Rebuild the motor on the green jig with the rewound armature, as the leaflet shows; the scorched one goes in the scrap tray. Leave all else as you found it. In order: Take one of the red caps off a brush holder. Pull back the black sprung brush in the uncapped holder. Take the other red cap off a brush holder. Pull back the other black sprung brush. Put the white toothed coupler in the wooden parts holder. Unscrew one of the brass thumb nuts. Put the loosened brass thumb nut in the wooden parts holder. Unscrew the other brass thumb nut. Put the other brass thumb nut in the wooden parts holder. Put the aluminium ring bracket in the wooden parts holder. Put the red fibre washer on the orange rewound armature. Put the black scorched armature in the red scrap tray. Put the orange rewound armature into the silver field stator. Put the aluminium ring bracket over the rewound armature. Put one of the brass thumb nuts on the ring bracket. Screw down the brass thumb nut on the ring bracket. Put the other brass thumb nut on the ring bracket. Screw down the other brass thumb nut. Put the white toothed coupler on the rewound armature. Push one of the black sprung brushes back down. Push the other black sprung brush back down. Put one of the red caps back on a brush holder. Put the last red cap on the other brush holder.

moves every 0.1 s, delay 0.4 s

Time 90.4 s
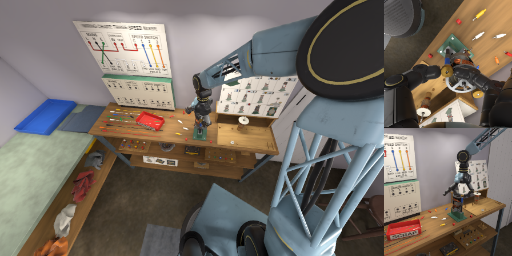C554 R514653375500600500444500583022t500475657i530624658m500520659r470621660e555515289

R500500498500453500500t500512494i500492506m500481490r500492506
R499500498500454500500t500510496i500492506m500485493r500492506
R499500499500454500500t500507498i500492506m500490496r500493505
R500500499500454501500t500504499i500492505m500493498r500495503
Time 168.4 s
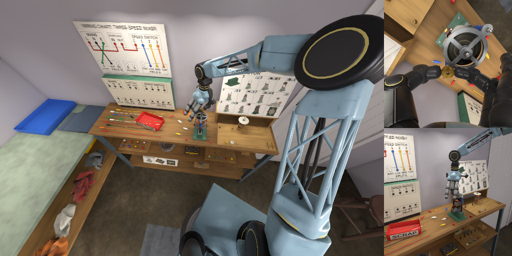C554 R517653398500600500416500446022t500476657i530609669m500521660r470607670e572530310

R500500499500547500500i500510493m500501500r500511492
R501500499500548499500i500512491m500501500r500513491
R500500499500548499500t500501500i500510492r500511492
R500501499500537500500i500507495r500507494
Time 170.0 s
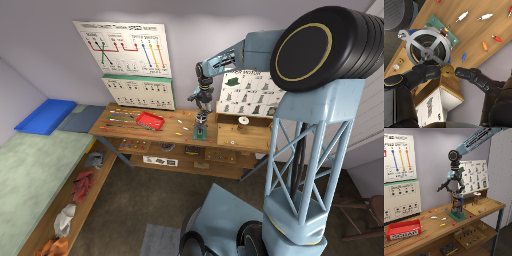C554 R517653398499600500445500584024t500474657i530624657m500522659r470621660e555525305

R499501498500454500500t500511494i500491507m500481489r500494504
R500500498500454500500t500510496i500491507m500484493r500495504
R500500498500454500500t500507498i500492506m500489496r500497502
R500500498500454500500t500505499i500493505m500492498
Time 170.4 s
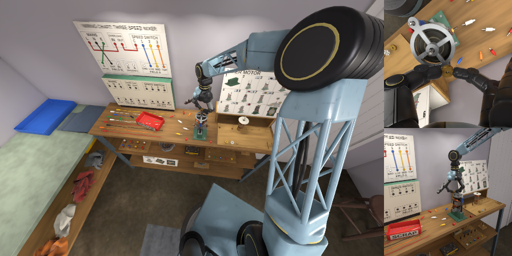C554 R517653398500600500419500559018t500477657i530621661m500518658r470617663e558525305

R500501498500454500500t500503499i500496503m500494498r500499500
R500501498500453500500t500502499m500495498r500497502
R500501498500452501500t500502500i500501499m500497499r500497502
R500501498500464501500t500501500i500503497r500499500
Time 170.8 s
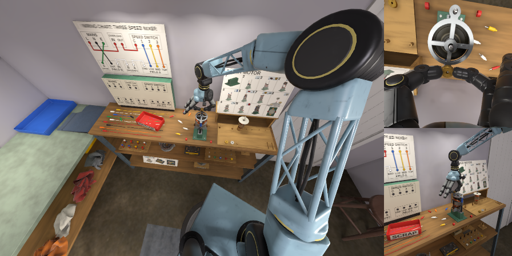C554 R517653398500600500400500503017t500478657i530612668m500518659r470609670e565527308

R500501498500484500500i500506495m500498499r500504497
Rt500501500i500509493
Ri500511492m500499500r500505497
Rt500501500i500511492r500505496
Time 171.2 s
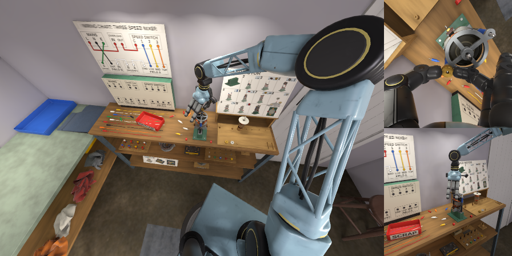C554 R517653398500600500427500432019t500477657i530607671m500519659r470606671e573530311

Ri500507495r500505496
R500501499500502500500i500502499m500499500r500501499
R500501499500505500500t500500499i500495504r500497502
R500501499500517500500t500499500m500501500
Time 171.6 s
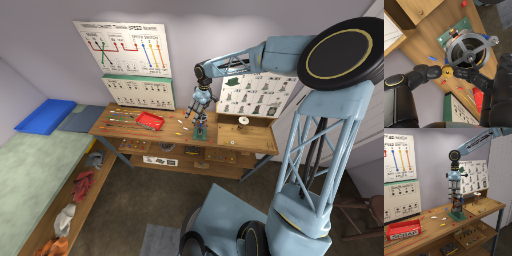C554 R517653398500600500432500427020t500476658i530611668m500519660r470611668e574531311

R499501499500534500500
R499500500501545500500t500498500m500501499r500499501
R499500500501548499500t500498500m500501499
R500500499500548499500t500496500m500504500
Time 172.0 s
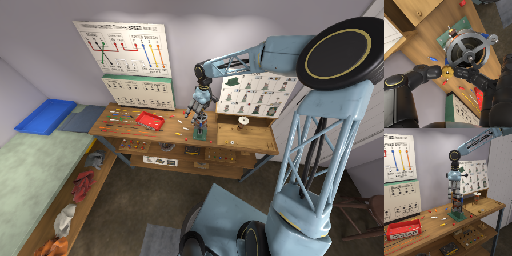C554 R517653398500600499429500429020t500476658i530613666m500520660r470613666e574531311

R500500499500548500500m500503500
R500500499500547500500t500498500i500507495m500503500r500506496
R500500499500547500500i500510492r500510492
R500500499500548500500r500511492
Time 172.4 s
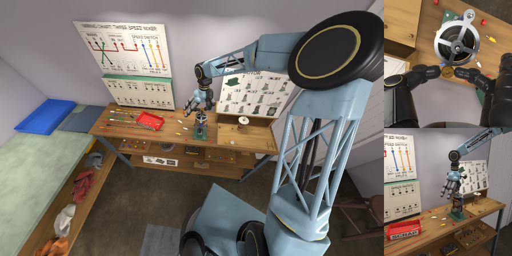C554 R517653398500600500401500490024t500474658i530610669m500522659r470610668e567528309

R501500499500548500500i500508493r500508493
R500500499500535499500t500501500i500509492r500505496
R499500499500515499500
R499500499500503500500i500505496r500502499
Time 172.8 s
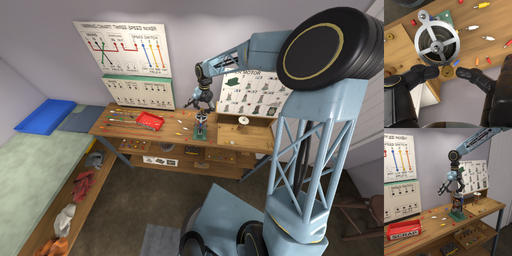C554 R517653398500600500418500558030t500472657i530616665m500525660r470617663e560526306

R501500499i500505496
hold
R500501499500498500500t500504501m500497501
R500501499500496500500t500505501m500496501
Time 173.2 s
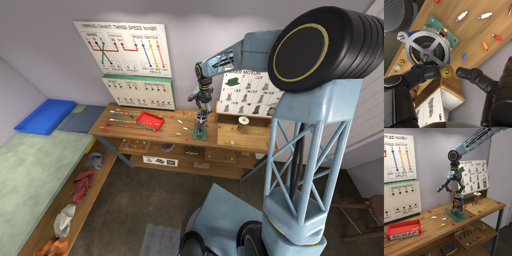C554 R517653398500600500448500585030t500472657i530621661m500525660r470624657e554525304

R500500499501494500500t500500501m500499500
R499500499501492500500t500506497i500499500m500489495r500499500
R499500498500481500500t500513493i500496503m500478488r500496503
R499501498500466500500t500519489i500493506m500472483r500493506
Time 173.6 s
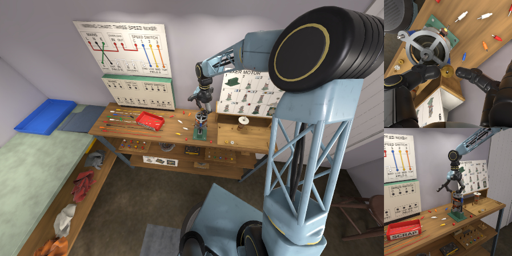C554 R517653398500600499447500585027t500474658i530623658m500524660r470623658e555525305

R500500498500457500500t500514493i500493505m500480489r500493506
R499500498500454500500t500511495i500494504m500484492r500494505
R499500498500454500500t500508497i500495504m500488495r500494504
R499500498500454500500t500506498i500492505m500492497
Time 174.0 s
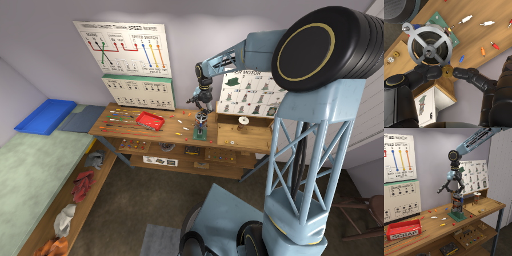C554 R517653398500600500434500575018t500477657i530619662m500518658r470619662e556525305

R499500498500454500500t500504498m500494498r500498501
R500501498500453500500t500503499m500496499e524512512
R500501498500453501500t500502499i500497501m500497499
R500501498500453501500t500501499i500499500m500499499r500507495
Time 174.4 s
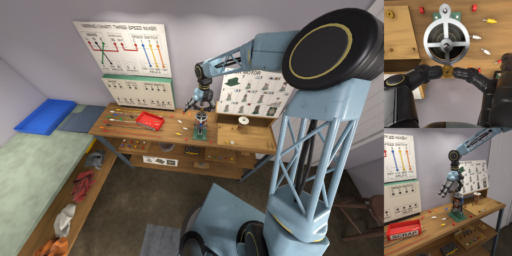C554 R517653398500600500401500510017t500478657i530610669m500519659r470608670e563527307

R499501498500466500500i500501499m500499500r500510493
R499501498500485500500i500505497r500512492
Rt500501500i500507496r500512492
Ri500507495r500509493
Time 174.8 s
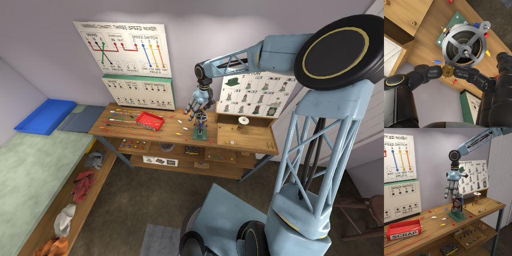C554 R517653398500600500418500443019t500477658i530602673m500520659r470603673e572530310

Rt500501500i500505497
R499501499501503500500i500499500m500499500r500501500
R500501499501506500500t500500499i500496503m500501500r500499501
R500500499500519500500t500499500
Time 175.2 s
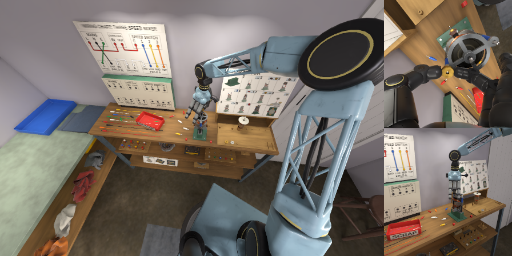C554 R517653398500600499432499427020t500477657i530607670m500520660r470612668e575532312

R499501499500535499500m500501500
R499500499500545499500t500498500m500501500
R499500499500548500500t500497500m500502500
R500500499500548500500t500496500m500503500
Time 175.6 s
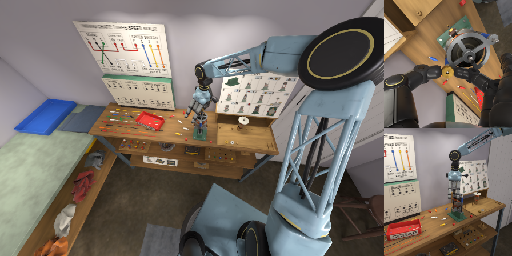C554 R517653398500600500427500432021t500476657i530608669m500521660r470613667e575531311

R500500500500548500500i500501499m500503500r500501499
R500500499500548500500t500499500i500509494r500507495
R501500499500548499500i500514490r500510492
R501499499500547499500i500513490m500501500
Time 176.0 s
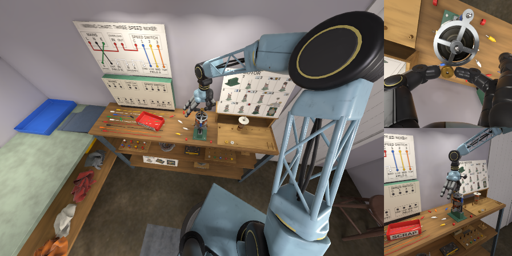C554 R517653398500600500400500492026t500474658i530606671m500523660r470612668e568528309

R499500499500546500500i500509493r500509493
R500501499500533500500i500505495r500505496
R500500499500515500500i500503497r500504496
Ri500501499
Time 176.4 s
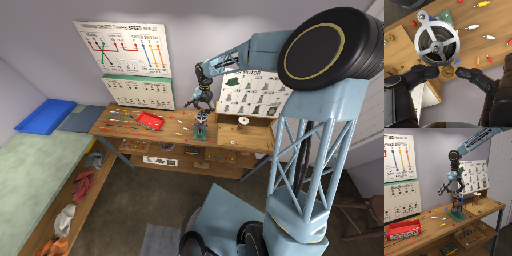C554 R517653398500600500419500559030t500472657i530617664m500525660r470617664e560526306

R500500499i500503497
Ri500504496m500499500
R500501499500498500500t500504501m500496500
R499501499500496500500t500505501m500495500
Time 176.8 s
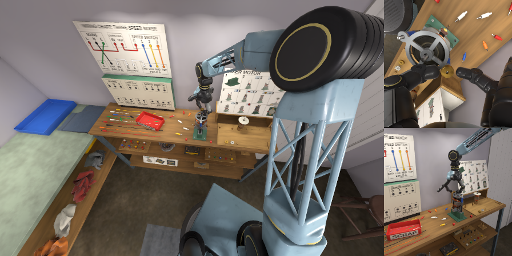C554 R517653398499600500449500586030t500472657i530620661m500526660r470623658e555525305

R499500499501493500500
R499500499501491500500t500503498i500504496m500494497r500499501
R499500498500480500500t500509494i500501499m500484491r500494505
R500501499500465500500t500515491i500497502m500476486r500493506
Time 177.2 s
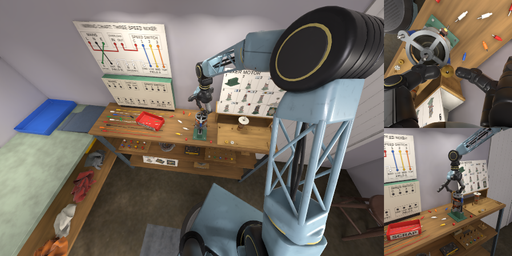C554 R517653398500600500447500585026t500474658i530620661m500523660r470624657e555525305

R500500499500456500500i500495504m500479488r500492506
R500499498500454500500t500513494i500494504m500481491r500492506
R499499499500454500500t500510495i500496502m500485493r500492506
R500499499500454500500t500508497i500498501m500488496r500492505
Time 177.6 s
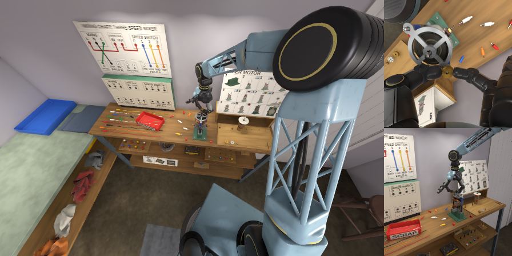C554 R517653398500600500428500570018t500477657i530618663m500518658r470621660e557525305

R500500498500454500500t500505498i500501499m500492497r500492505
R500500498500454500500t500504498m500494498r500492505
R500500498500454501500t500502499m500496499r500492505
R500500498500454501500i500506496m500497499r500492504
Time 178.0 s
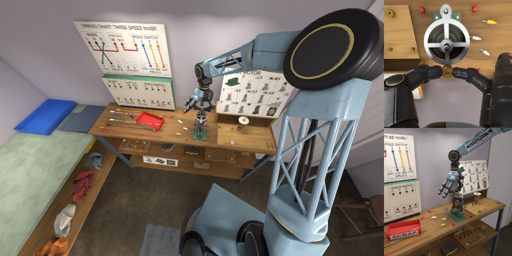C554 R517653398500600500400500508017t500478657i530605672m500518659r470612667e564527307

R500499499500467500500t500501500i500508495m500498499r500497502
R499497499500486500500i500510493m500498499r500503498
R499495499i500510493m500498499r500508495
R500494499t500500499i500509493r500510494
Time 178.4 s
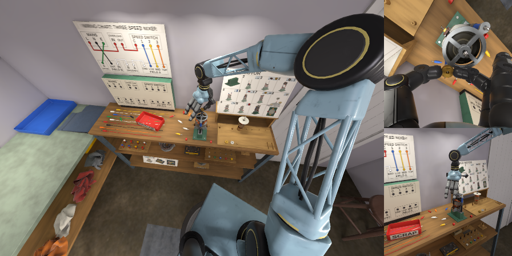C554 R517652398500600500418500443019t500477658i530603674m500519660r470602673e571530310

R500496499i500509493m500499499r500510494
Ri500509493r500508495
Rt500502500m500497499
Rt500504499i500504497m500494498r500499501
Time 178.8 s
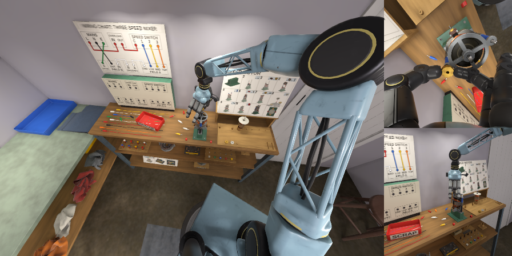C554 R517651398500600500432500427020t500477658i530609669m500520660r470604671e575531311

R499499499t500505498i500499501m500492496r500492505
R499493499t500504498i500496503m500493497
R500483498t500504498i500495503r500492505
R511479493500497500500i500495503r500492505
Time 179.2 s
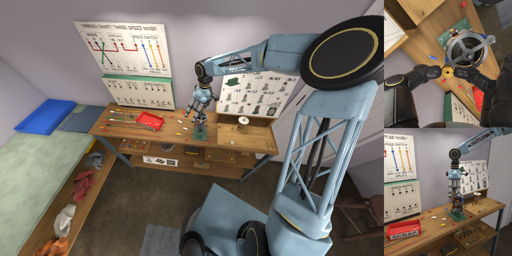C554 R517650398500600500432500427020t500476658i530615665m500520660r470613666e575530310

R526481487500492500500t500504499i500497502r500492504
R541489482500488500500i500493504
R548497479500486500500r500496502
R550504477500485500500r500497501
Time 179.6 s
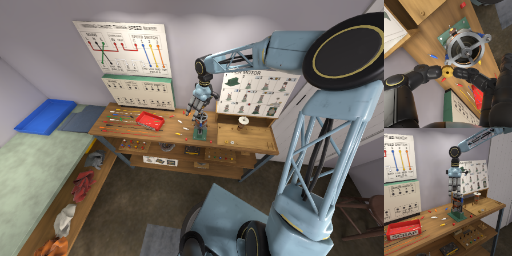C554 R517645398500600500432500427019t500477658i530610669m500519659r470604672e575529309

R550508476500485500500i500495502m500494498
R542520477499487500500
R530535478499491500500i500495502
R517548482500494500500i500495502m500494497
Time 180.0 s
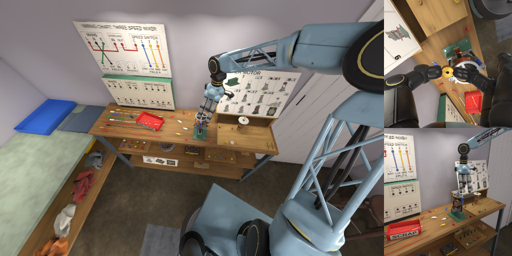C554 R535642391500600500446500416019t500477658i530603673m500519659r470597675e583523299

R508552483500495500500
R503553483500496500500
R502554482500497499500
R500551477500498499500
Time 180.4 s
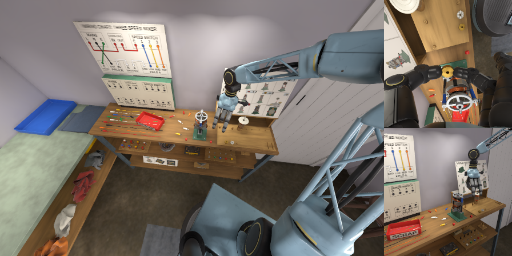C554 R550650383500600500461500408019t500477658i530599674m500519660r470595676e593521292

R497546470
R497541472
R497537479
R499530489
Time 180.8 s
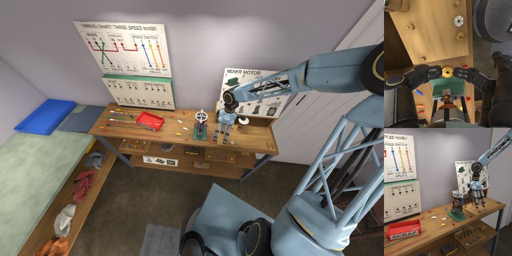C554 R553676375500600499467499406019t500477658i530595676m500519660r470595676e596527299

R500522495
R499515498
R500510499
R499506499
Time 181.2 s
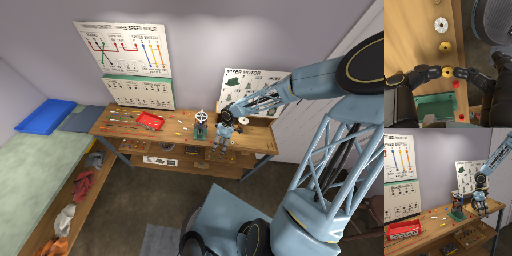C554 R552693365500600499467499405019t500477658i530595676m500519660r470595676e594532306

hold
hold
R500501499
hold
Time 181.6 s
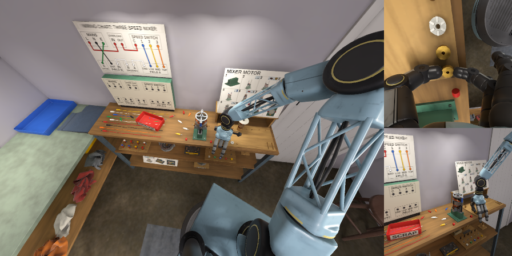C554 R552699365500600500467500405018t500478657i530595676m500519660r470595676e593535310

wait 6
Rt500502500
Rt500501500m500498499
Rt500499500m500500501
Rm500501500
Rt500499500
Rt500499500m500501500
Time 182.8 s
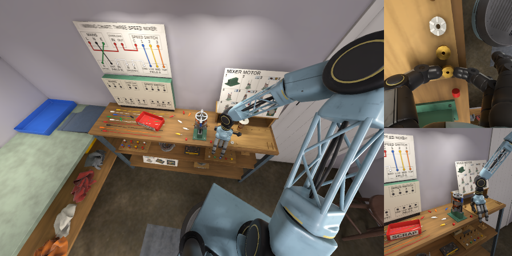C554 R552699365500600500467500405019t500477658i530595676m500519660r470595676e593535311

Rt500497500m500502500
Rt500494500i500507497m500506500r500507497
Rt500493500i500516491m500507500r500516491
Rt500494501i500517490r500517490
Ri500516490m500504501r500516490
Rt500497501i500512491r500512491
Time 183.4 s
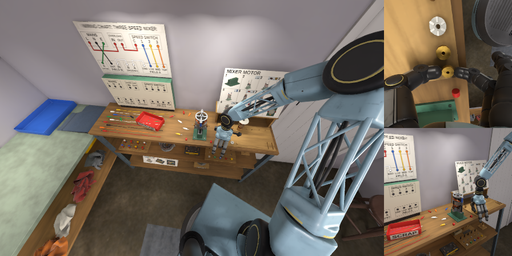C554 R552699365500600500467500405022t500476657i530595676m500521660r470595676e593535311

R500500499t500498501i500511492r500510492
R499495499t500500501i500508493m500502501r500508494
R499489499t500502500i500504497m500499500
R500477503t500505499i500498502m500495498r500497502
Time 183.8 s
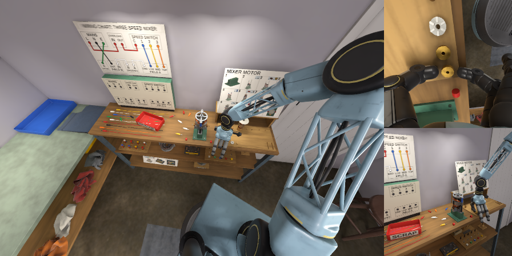C554 R552699365500600499467500405034t500470657i530613666m500527660r470613666e593535311

R501466508t500501500i500502498m500499500r500500499
R502459517m500499500r500501499
R502458526t500502499i500500499m500497499r500503497
R500455526500501501500t500499500i500503497m500500501r500505495
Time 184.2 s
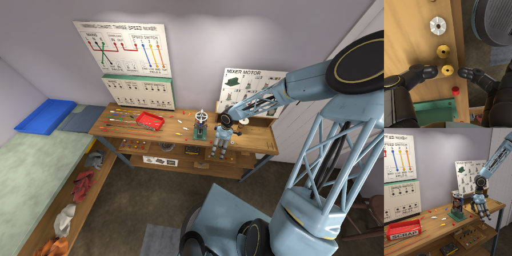C554 R552696365500600499467500405036t500469658i530623659m500529660r470625657e593534309

R499451519500504501500t500501500i500505496
R497448512500506500500i500505496m500501501r500505496
R495448509500506500500
R491449510500506500500r500505496
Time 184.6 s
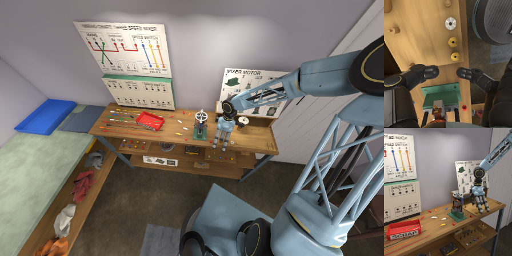C554 R553680372501600500467500405031t500471658i530621660m500526660r470620661e596529302

R486451510500507500500i500501499r500504496
R472463510500512500500r500502498
R458477510500517499500
R449490509499519499500
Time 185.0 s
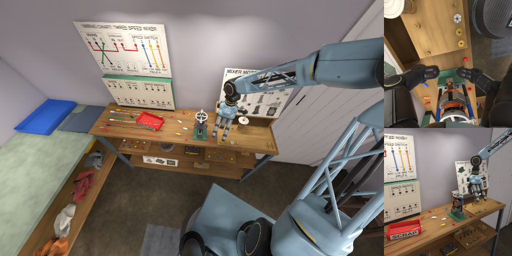C554 R551658378500600500461500408031t500472658i530624658m500526660r470621660e595522293

R446497508500519500500
R449502507500518500500
R453505506500517500500
R468514504500511500500
